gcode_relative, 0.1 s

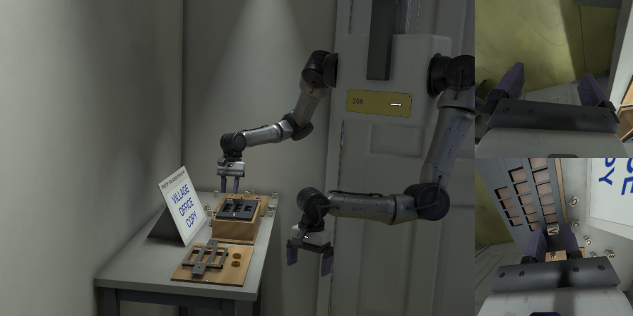R 180 -497 123, 23 12 -97, 48 -88 0, 31. L 449 -2 58, 0 0 -100, 0 -100 0, 94. Base. Camera 1644 666 612, -78 -60 -19, -62 79 3

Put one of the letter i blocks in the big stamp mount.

T1 G91 G1 X-13.9 Y-15.4 Z0.3 A0.0 B0.0 C-4.9 S33.8
